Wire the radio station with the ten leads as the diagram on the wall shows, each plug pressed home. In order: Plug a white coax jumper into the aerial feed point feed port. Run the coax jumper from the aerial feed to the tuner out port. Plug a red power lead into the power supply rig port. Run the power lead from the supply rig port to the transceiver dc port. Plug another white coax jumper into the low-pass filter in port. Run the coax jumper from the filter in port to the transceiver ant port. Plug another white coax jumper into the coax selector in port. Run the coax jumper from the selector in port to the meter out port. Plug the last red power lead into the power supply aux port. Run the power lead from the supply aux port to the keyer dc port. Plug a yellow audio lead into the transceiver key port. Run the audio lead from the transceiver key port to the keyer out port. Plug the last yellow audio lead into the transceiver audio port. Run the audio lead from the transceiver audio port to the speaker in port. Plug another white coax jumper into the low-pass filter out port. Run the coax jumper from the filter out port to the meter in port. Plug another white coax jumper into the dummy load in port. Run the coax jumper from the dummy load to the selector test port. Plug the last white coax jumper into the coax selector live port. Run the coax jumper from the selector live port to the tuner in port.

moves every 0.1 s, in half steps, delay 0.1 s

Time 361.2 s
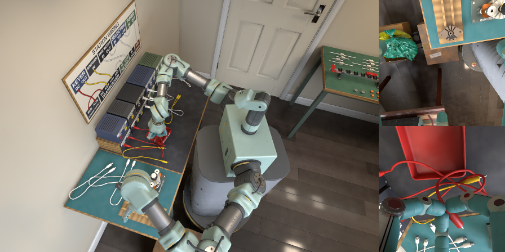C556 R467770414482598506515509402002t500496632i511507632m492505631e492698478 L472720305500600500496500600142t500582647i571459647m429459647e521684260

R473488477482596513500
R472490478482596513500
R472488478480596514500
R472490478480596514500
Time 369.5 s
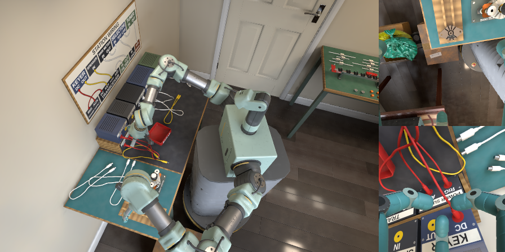C556 R447761403471595509412477459024t500480633i517511632m483510633e489685461 L472720305500600500496500600142t500582647i571459647m429459647e521684260

R540512482522408480500
R538512481521404483500
R539512483519402484500
R537512484519402484500
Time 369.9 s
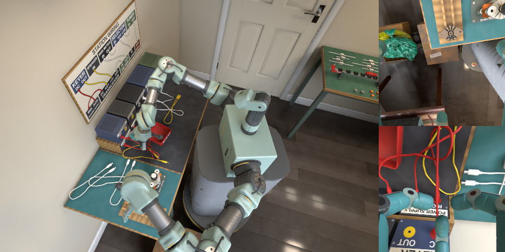C556 R454764399478597506452495412024t500480633i517511632m483510633e487690461 L472720305500600500496500600142t500582647i571459647m429459647e521684260

R537512484516402483500
R537512484514402484500
R537512484514402484500
R537512484513402487500
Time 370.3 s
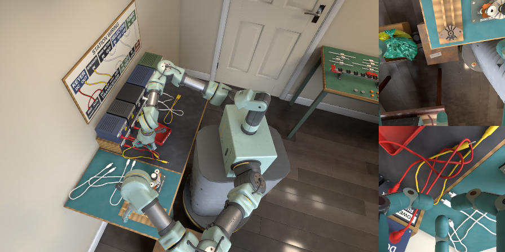C556 R460766396485599505508506401024t500480633i517511632m483510633e486696461 L472720305500600500496500600142t500582647i571459647m429459647e521684260

R539512483512402488500
R539512483509402487500e489550496
R539512483507402488500
R537512484507400488500
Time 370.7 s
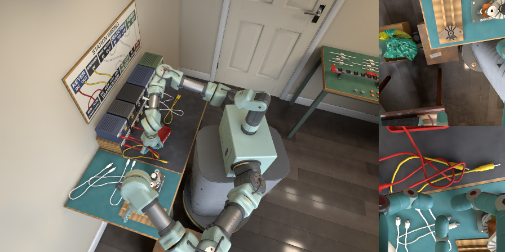C556 R466768393489599503556509418024t500480633i517511632m483510633e484703460 L472720305500600500496500600142t500582647i571459647m429459647e521684260

R537512484505400488500
R537512484505400488500
R538512481503400487500
R536512482501400488500
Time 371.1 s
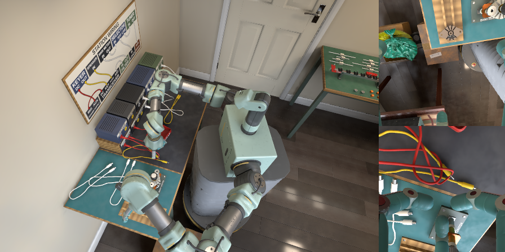C556 R473771390496600501596504471024t500480633i517511632m483510633e483710459 L472720305500600500496500600142t500582647i571459647m429459647e521684260

R537512484499404489500
R530510488499420494500e496546491
R522506491498440496500e497538490
R513502496498466496500
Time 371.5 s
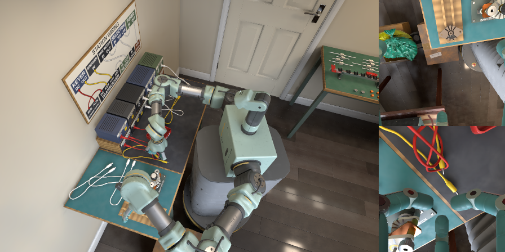C556 R477773387500600500599500513024t500480633i517511632m483510633e482717457 L472721305500600500496500600142t500582647i571459647m429459647e521684260

hold
hold
hold
hold
R503510501501500502500
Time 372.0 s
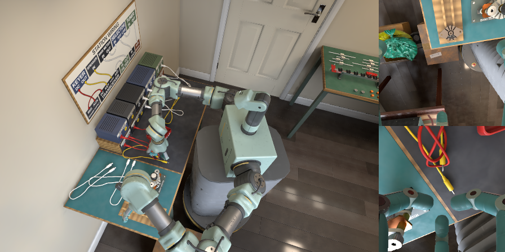C556 R478773387501600500598499519024t500480633i517511632m483510633e482718457 L472720305500600500496500600142t500582647i571459647m429459647e521684260

R503526501
R504552500501498502500
R506572499500496500500
R506582499
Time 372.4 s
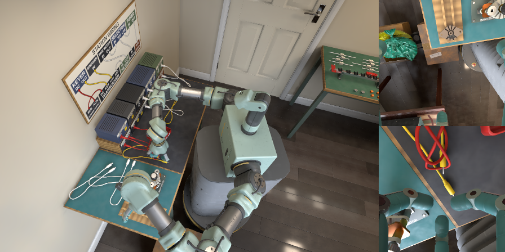C556 R478781387500600500598500520024t500480633i517511632m483510633e482724457 L472720305500600500496500600142t500582647i571459647m429459647e521684260

R506582499500496500500
R504568500
R503552501
R503538501e510544502
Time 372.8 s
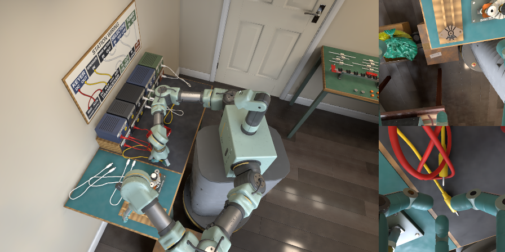C556 R479793386500600500598499522024t500480633i517511632m483510633e483734456 L472720305500600500496500600142t500582647i571459647m429459647e521684260

R504530503
R504522503
R501514502
hold
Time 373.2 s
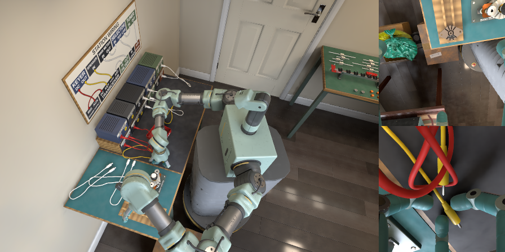C556 R479798386500600500598500522024t500480632i517511632m483510632e484739456 L472720305500600500496500600142t500582647i571459647m429459647e521684260

hold
hold
Rt500504500i496497500m504497500
hold
Rt500504500
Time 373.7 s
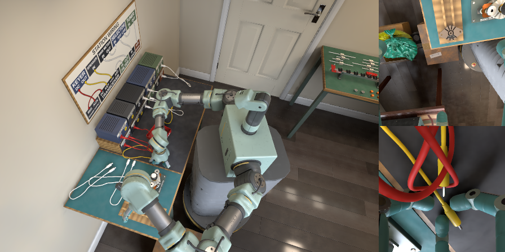C556 R479798386500600500598500522017t500484632i514508632m486508632e484739456 L472720305500600500496500600142t500582647i571459647m429459647e521684260

Rt500503501i496498501m504498501
Rt500503501i496498501m504498501
Rt500503501i501500501
Rt500504500m499501500
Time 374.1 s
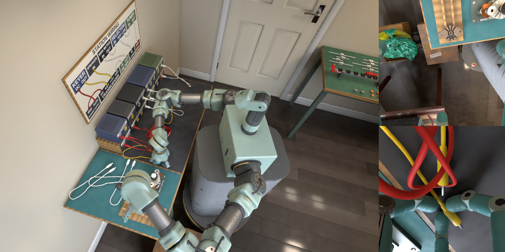C556 R479798386500600500598500522011t500487633i513507633m488507633e484739456 L472720305500600500496500600142t500582647i571459647m429459647e521684260

Rt500505500
Rt500505500
Rt500504500
Rt500505500
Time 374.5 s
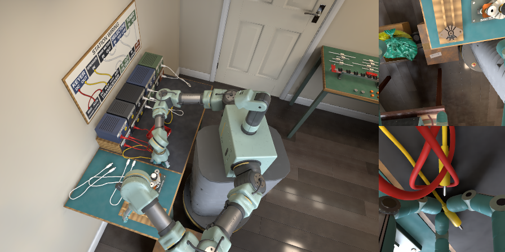C556 R479798386500600500598500522009t500492632i513508632m487508632e484739456 L472720305500600500496500600142t500582647i571459647m429459647e521684260

Rt500502500
Rt500501499i497498499m503498499
Rt500503498i494496497m506496497
Rt500504496i492495495m508495495
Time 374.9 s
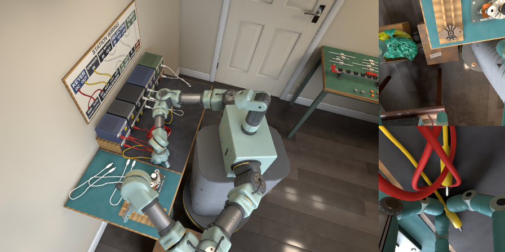C556 R479798386500600500598500522006t500494632i513507632m489506632e484739456 L472720305500600500496500600142t500582647i571459647m429459647e521684260

hold
R503496501t500504497m505498497
R503490501i493496496
R503480501t500503499i494496497m503499499
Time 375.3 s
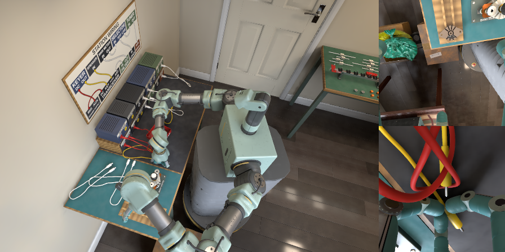C556 R479798386500600500598500522003t500495631i512507632m491504630e484739456 L471720305500600500496500600142t500582647i571459647m429459647e521684260

R501468502i495497498m502500499
R501458502
R501452502i495496497
R503458501m503499499
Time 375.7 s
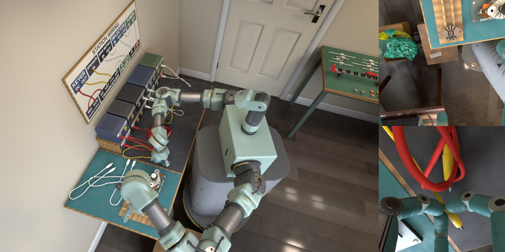C556 R479791386500600500598500522003t500495632i512508632m491504631e483734456 L472720305500600500496500600142t500582647i571459647m429459647e521684260

R504472503
hold
hold
R501498502
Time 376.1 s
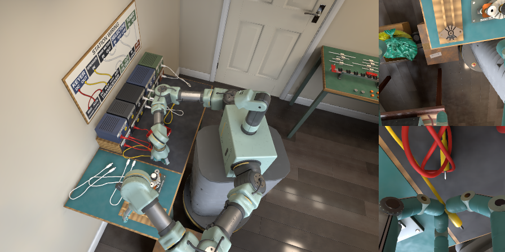C556 R479789387500600500598500522003t500495632i512507632m491504631e483731456 L472720305500600500496500600142t500582647i571459647m429459647e521684260

Ri494496497
hold
hold
R503488501t500504498
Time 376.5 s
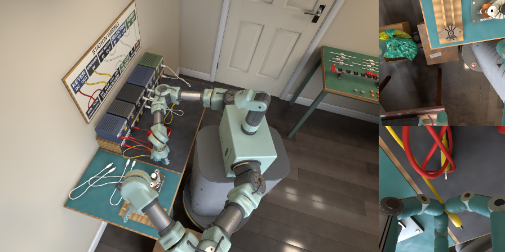C556 R479789387500600500598500522003t500495632i512507633m491504631e483731456 L472720305500600500496500600142t500582647i571459647m429459647e521684260

R503476501
R503458501499504503500
R503442501499510503500
R503426501500522504500m504499498
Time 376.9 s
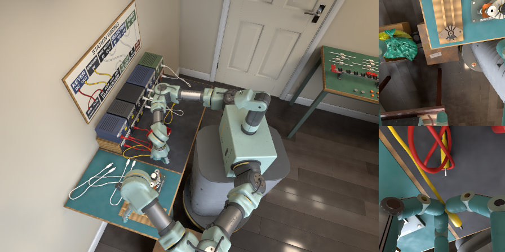C556 R479784386499600500598501520003t500495632i512508633m491504631e482726456 L472720305500600500496500600142t500582647i571459647m429459647e521684260

R504418500501538506500
R506418499503558510500e496412488
R508422498502574513500
R510428497498586514500i494495496
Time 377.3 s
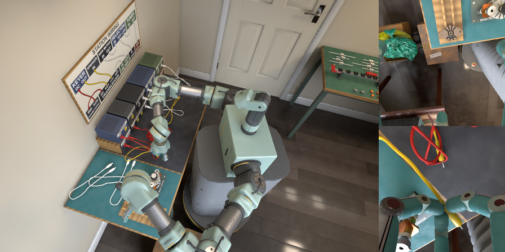C556 R479769386493600502599507484003t500495632i512508633m491504631e481711455 L472720305500600500496500600142t500582647i571459647m429459647e521684260

R510432497497594517500t500505497i493495495m504498497
R510434497495596518500i492495495m505498497
R512436496494598519500t500505496i492494494m506497496
R509436496490598521500t500505496
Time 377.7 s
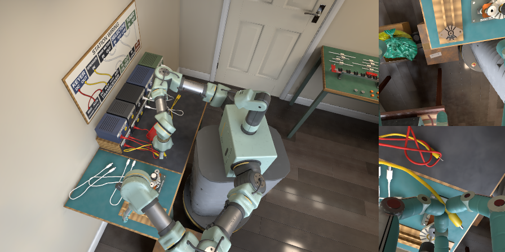C556 R480759385486599505578514440002t500495632i511508633m492504631e484692452 L472720305500600500496500600142t500582647i571459647m429459647e521684260

R509436496488598521500
R510434497486596522500e536406478
R510434497482596522500
R510436497480596523500
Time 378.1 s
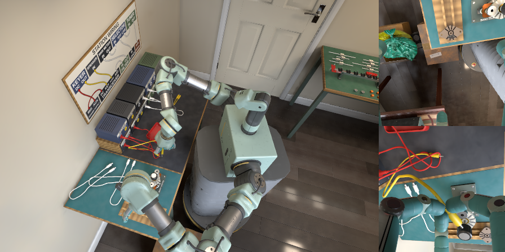C556 R481748384477597508531515406002t500495632i511508633m492504631e490675448 L472721305500600500496500600142t500582647i571459647m429459647e521684260

R510436497478596524500
R510434497477594525500
R510434497475594526500
R508434498473592527500
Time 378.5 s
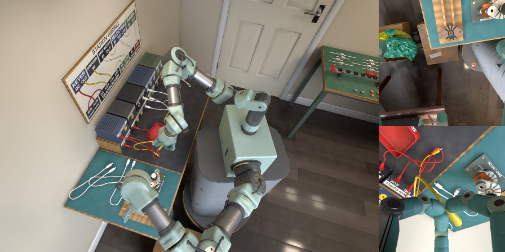C556 R482737384468594511474503403002t500495632i511508633m492504631e501658443 L472720305500600500496500600142t500582647i571459647m429459647e521684260

R506432499471590528500
R498422505471582532500
R489410514472572534500e580434494
R475392526477560538500t500504497i493495495m504498497e580442508
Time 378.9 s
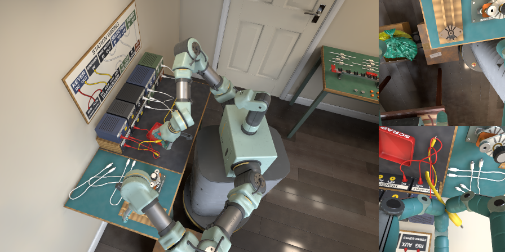C556 R481723384456589515430476433002t500495632i511508633m492504631e515644440 L472720305500600500496500600142t500582647i571459647m429459647e521684260

R464380536482552540500i494495496m503499498e579450515
R453368545485544543500e577456520
R448362548486538545500e555472531
R448358548487532546500t500504498e538484537
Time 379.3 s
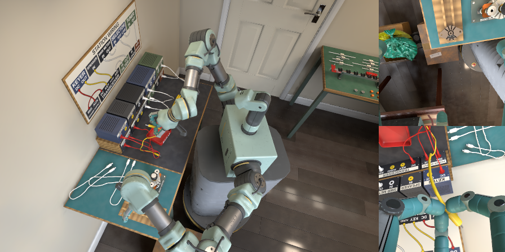C556 R473700392440577520424452455002t500495632i511508633m492504631e528636444 L472720305500600500496500600142t500582647i571459647m429459647e521684260

R454360547486528545500e523494538
R468364540488522539500t500505497i493495495m504498497e519496533
R486370531492516533500t500505496i492494495m505498497e520496526
R511378522494510525500t500506496i492494494m506497496e519494515
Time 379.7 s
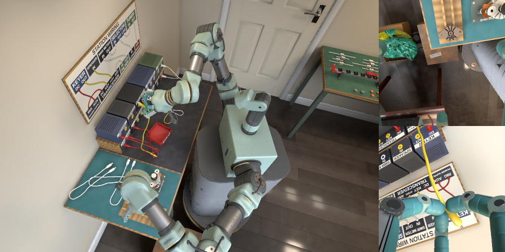C556 R467677398427564524432434468002t500495633i511508633m492504631e533635450 L471720305500600500496500600142t500582647i571459647m429459647e521684260

R530388512498506519500e522492509
R545404505500504513500e520492504
R555428502503502510500e524490499
R560460499i492494494e529490499
